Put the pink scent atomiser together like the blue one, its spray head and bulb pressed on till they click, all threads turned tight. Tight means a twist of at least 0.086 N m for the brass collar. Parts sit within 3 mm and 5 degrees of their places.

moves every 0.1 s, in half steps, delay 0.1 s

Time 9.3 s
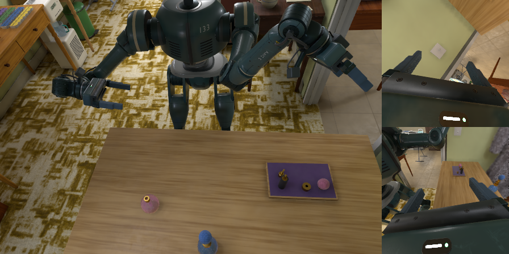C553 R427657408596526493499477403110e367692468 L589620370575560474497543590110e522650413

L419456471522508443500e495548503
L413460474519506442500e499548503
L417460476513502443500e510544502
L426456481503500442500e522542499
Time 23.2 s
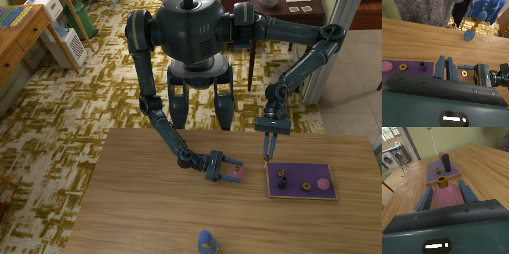C553 R524726361595520477476500403062e436706439 L546693358480558421403500525007e611651451

hold
hold
hold
hold
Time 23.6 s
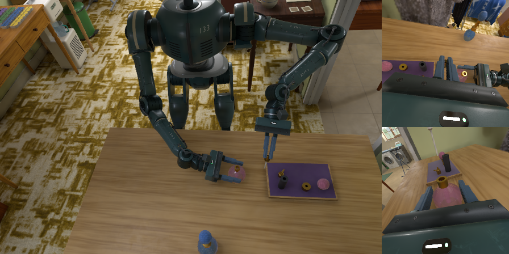C553 R524726361595520477477500403062e436706439 L546694358480559421403500525007e611652451

hold
R501504502501500502500
hold
R501506502
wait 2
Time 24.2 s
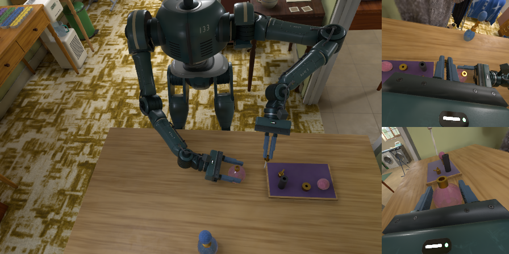C553 R524726361595520477477500403062e436706439 L546694358480559421403500525007e611651451

R500500500500500500500
hold
hold
hold
R500500500500500500517
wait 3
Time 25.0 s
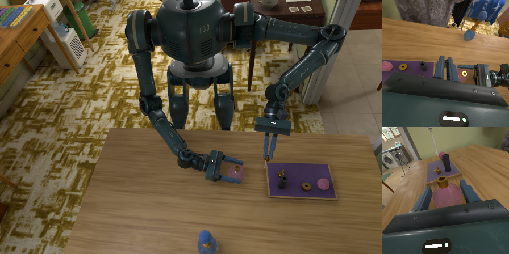C553 R524726361595520477477500403073e436706439 L546693358480559421403500525007e611651452

R500504500
R496512502501500502500
R496518502501500502460
R496512500501500502460
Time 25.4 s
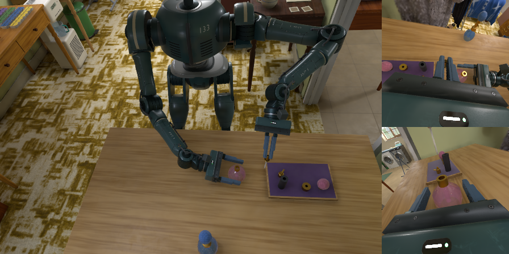C553 R524728362595521477477500403078e436706439 L546693358480559421403500525007e611651451

R500502500500500500460
R500500500500500500490
R500500500500500500490
R500500500500500500490
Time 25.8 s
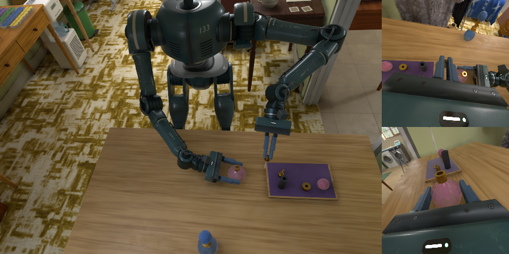C553 R524729361595521477477500403066e436706439 L546693358480559421403500525007e611651451

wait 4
L469500505
L437500509
L412502513
L407506513
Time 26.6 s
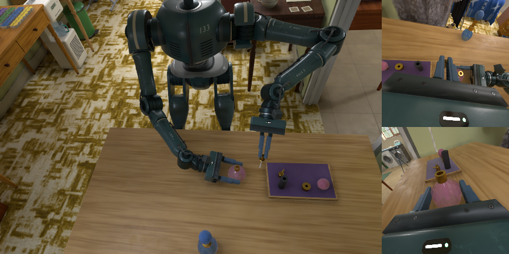C553 R524729361595521477476500403066e436706439 L540693358480558421403500525007e609651448

L420506511
L438506508
L467506506
hold
